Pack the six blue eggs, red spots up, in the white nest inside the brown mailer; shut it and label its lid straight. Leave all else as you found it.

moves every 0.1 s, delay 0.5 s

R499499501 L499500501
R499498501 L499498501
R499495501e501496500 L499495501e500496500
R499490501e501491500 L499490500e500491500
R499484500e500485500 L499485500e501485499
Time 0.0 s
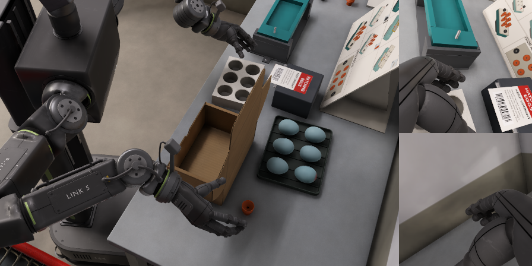C555 R516689344583545532535503406081t513490603i518589604m503590605r489590602l476588586e403671322 L534713475565549442456461419081t513510603i518411604m503411605r489410602l476412586e482663550

R499479500e500481500 L499480501e501480500
R499475500e501477499 L499475501e500476500
R499470501e501475500 L499470501e499473501
R499469501e501475500 L499469501e499473500
R499471501e501475500 L499471501e499473500
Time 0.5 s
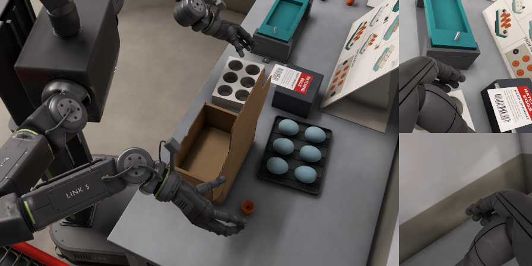C555 R516687344583545532535503406081t513490603i518589604m503590605r489590602l476588586e403668322 L534711475565549442456461419081t513510603i518411604m503411605r489410602l476412586e482660550

R499473501e501475500 L499473501e500475500
R499474501e500475500 L499474500e501475500
R499474501e500475500 L499474500e501475500
R498475501e500475500 L499475501e501475500
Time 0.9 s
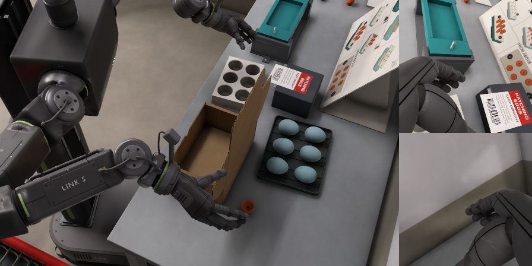C555 R516678344583545532535503406081t513490603i518589604m503590605r489590602l476588586e403660322 L534702475565549442456462419081t513510603i518411604m503411605r489410602l476412586e482651550

R498472501e501474500 L499473501e500473500
R499472501e501474500 L499473501e500473500
R499473501e501475500 L499474501e500474500
R499476501e501476500 L499476501e501476500
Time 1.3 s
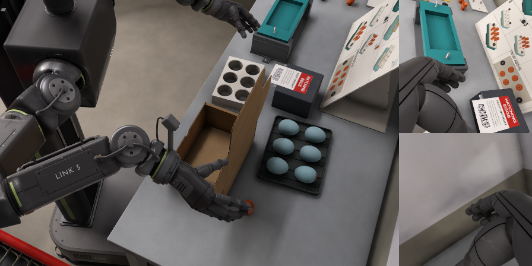C555 R516669344583545532535503406081t513490603i518589604m503590605r489590602l476588586e403651322 L534693475565549442456461419081t513510603i518411604m503411605r489410602l476412586e482642550

R499475501e501476500 L499474501e500475500
R499474501e501476500 L499474501e500475500
R499474501e501476500 L499475501e500475500
R498475501e501476500 L499476500e501476500
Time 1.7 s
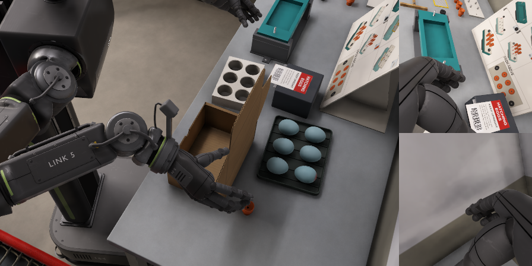C555 R516659344583545532535503406081t513490603i518589604m503590605r489590602l476588586e403642322 L534684475565549442456461419081t513510603i518411604m503411605r489410602l476412586e482633550

R499475501e501476500 L499475500e501476500
R499475501e501476500 L499475501e501476500
R499475501e501475499 L499475501e500475500
R498475501e500475500 L499475501e500475500
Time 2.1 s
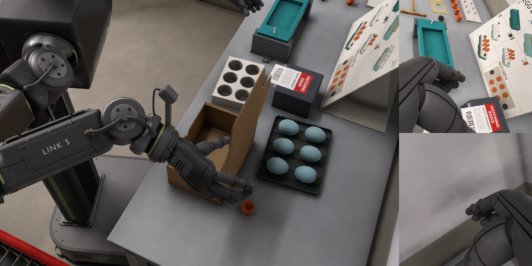C555 R516651344583545532535503406081t513490603i518589604m503590605r489590602l476588586e403633322 L534675475565549442456461419081t513510603i518411604m503411605r489410602l476412586e481624550

R498475501e500476500 L498475501e500475500
R499475500e501477499 L498475501e501476500
R499473500e501475499 L499474501e501474500
R499472501e501473500 L499473501e501473500
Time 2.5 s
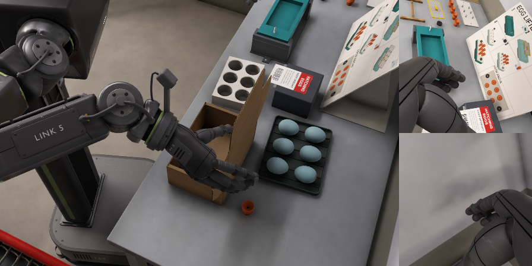C555 R516642344583545532535503406081t513490603i518589604m503590605r489590602l476588586e403625322 L534667475565549442456461419081t513510603i518411604m503411605r489410602l476412586e482616550

R499472501e501473500 L499473501e500473499
R499474501e501475500 L499474501e500474500
R498477501e501476500 L499477501e501476499
R498481501e501477499 L499481500e503478499
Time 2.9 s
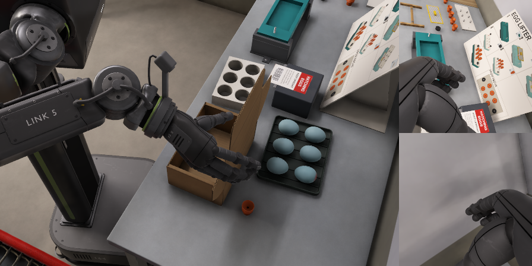C555 R516634344583546532535503406081t513490603i518589604m503590605r489590602l476588586e403616322 L534658475565549442456461419081t513510603i518411604m503411605r489410602l476412586e482607550

R499486501e501482499 L499486500e503484499
R499492501 Le502491499
L499497501
hold
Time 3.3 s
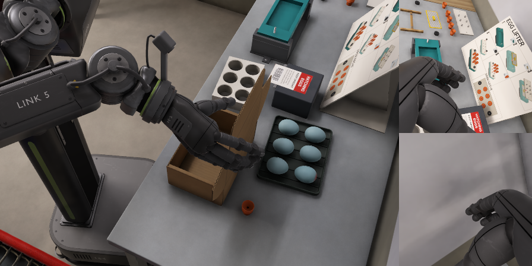C555 R516625344583546532535503406081t513490603i518589604m503590605r489590602l476588586e403607322 L534649475565549442456461419081t513510603i518411604m503411605r489410602l476412586e482598550

hold
hold
B500502496
B501506488
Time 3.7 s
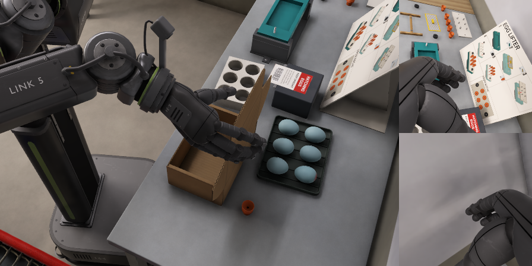C555 R516621344583545532535503406081t513490603i518589604m503590605r489590602l476588586e403602322 L534645475565549442456461419081t513510603i518411604m503411605r489410602l476412586e482594550

B502512477
B503517466
B504522455
B505527446
B507532437
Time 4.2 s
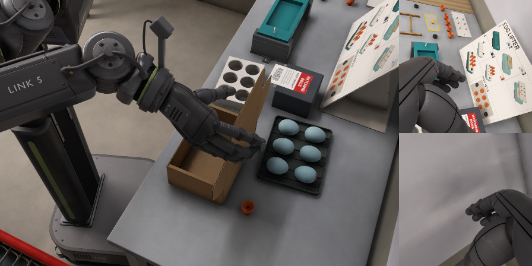C555 R515620343584545531533503406081t513490603i518589604m503590605r489590602l476588586e401602323 L535644474564549441455462419081t513510603i518411604m503411605r489410602l476412586e484594550

B508535430
B508538424
B508539420
B509541418
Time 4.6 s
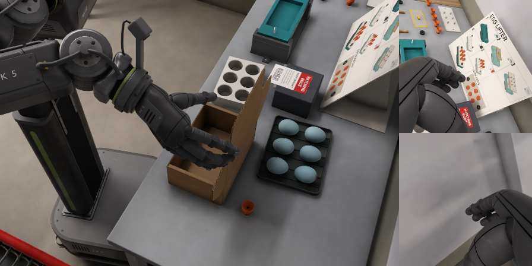C555 R504620340587545521522503402081t513490603i518589604m503590605r489590602l476588586e389602333 L540645467556549434446461425081t513510603i518411604m503411605r489410602l476412586e498594549

B510541417
B509541417
B509540419
B508538423
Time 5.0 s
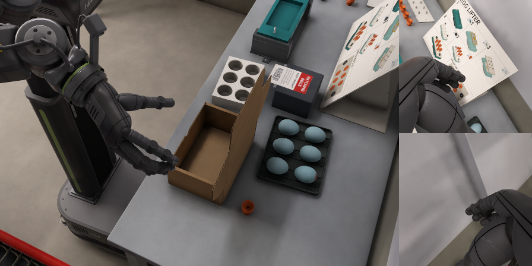C555 R484620337589545502501503400081t513490603i518589604m503590605r489590602l476588586e370602355 L546645454541549423431461439081t513510603i518411604m503411605r489410602l476412586e523594542

B508535429
B507532436
B506528444
B504524453
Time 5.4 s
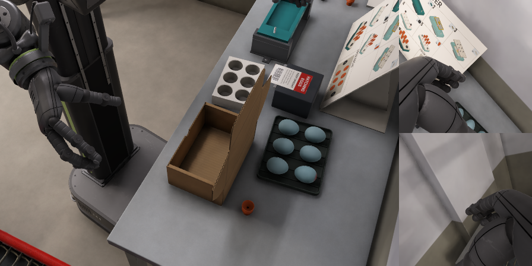C555 R462620339587545481477503403081t513490603i518589604m503590605r489590602l476588586e355602383 L550645438521549416419461457081t513510603i518411604m503411605r489410602l476412586e548594529

B503518463
B502513474
B501507485
hold
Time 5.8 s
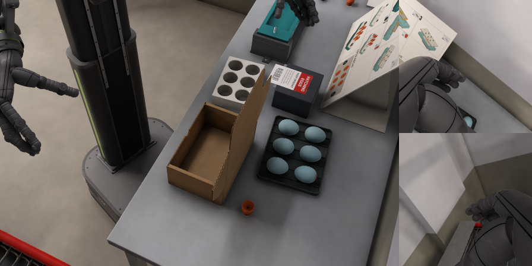C555 R445620344582546465459503409081t513490603i518589604m503590605r489590602l476588586e348602408 L550645425505549413412461473081t513510603i518411604m503411605r489410602l476412586e565594515

hold
hold
hold
hold
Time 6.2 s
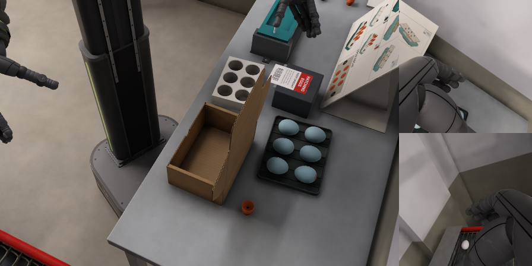C555 R438620348579546458452503413081t513490603i518589604m503590605r489590602l476588586e347602419 L549645419498549413410461480081t513510603i518411604m503411605r489410602l476412586e572594507

hold
hold
Rr500495501l500499500
Ri501500500m501500500r500472498l501485506
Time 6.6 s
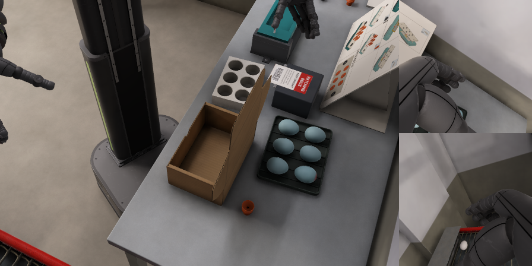C555 R437620347579545458452503413081t513490603i518589604m503590605r489590602l476588586e347602419 L548644419498549413410462480081t513510603i518411604m503411605r489410602l476412586e572594507

Ri502500500m502500500r501448478l504459500
Rr502452460l506447479
Rr501473458l504461462
Rr501493476l502484465
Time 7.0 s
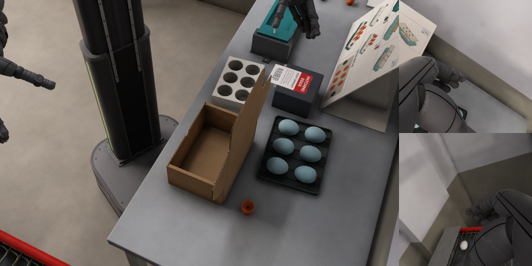C555 R438620347579545458452503413081t513490603i518589604m503590605r489589602l476587586e347602419 L549645419498549413410461480081t513510603i518411604m503411605r489410602l476412586e572594507

Rr500499490l500500483
Rr500500496l500501494
R504505503501498501500t500505501i500492501m500495500r500500496l500500497 L503503501500499502500t500495501i500505501m500505500r500505500l500503502
R513517504503494503500t500510501i500487501m500489500 L510510499500496507500t500490501i500510501m500511500r500511500l500508504
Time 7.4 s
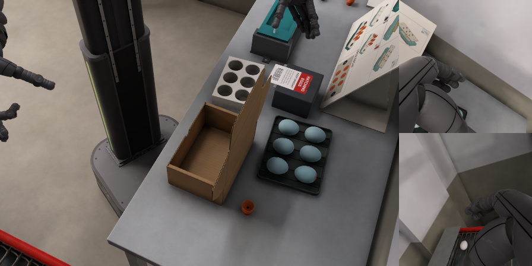C555 R437620347579545458452503413081t513490603i520589604m505590605r491534567l482534570e347602419 L549645419498549413410461480081t513510603i518411604m503411605r489410602l476412586e572594507

R523531507506489505500t500511501i500486501m500488500 L518519497500493513500t500489501i500512501m500512500r500512500l500509504
R532543508508486507500t500513500i500489500m500488500 L524525495500490517500t500488500i500512500m500512500r500512500l500509504
R538548510509483509500t500512500i500489500m500488500 L527530496501489520500t500496500i500501500m500501500r500505500l500505502
R541550513509482509500t500512500i500489500m500488500 L526531497501488521500t500484500i500507500m500504500r500505500l501505502
